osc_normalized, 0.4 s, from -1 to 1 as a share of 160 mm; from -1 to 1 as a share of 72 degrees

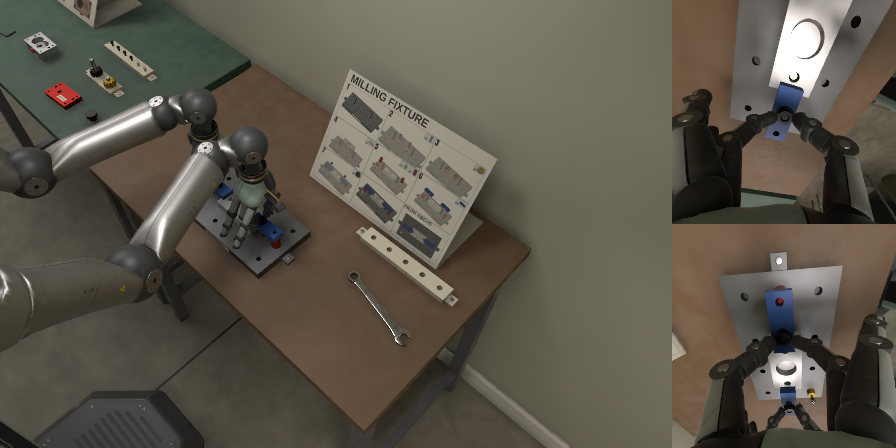R 631 -92 95, 0 1 -100, -100 -1 0, 17, tips 0 -18 145, 23 91 139, 0 16 146, -23 90 140. L 631 67 94, 0 0 -100, -97 -23 0, 16, tips 0 19 145, 23 -84 142, 0 -15 146, -23 -87 141. Base. Camera 182 -778 1158, 42 41 -81, 70 -71 0

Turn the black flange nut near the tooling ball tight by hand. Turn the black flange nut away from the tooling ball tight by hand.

[0.000, -0.007, -0.001, 0.001, -0.001, 0.647, 0.63, 0.000, -0.017, 0.000, 0.000, 0.022, -0.021, 0.000, 0.016, -0.001, 0.000, 0.038, -0.031, -0.001, 0.003, 0.000, -0.002, 0.003, 0.646, 0.62, 0.000, 0.023, 0.000, 0.000, -0.024, -0.012, 0.000, -0.019, 0.002, 0.000, -0.024, -0.011, 0.000, 0.000, 0.000]
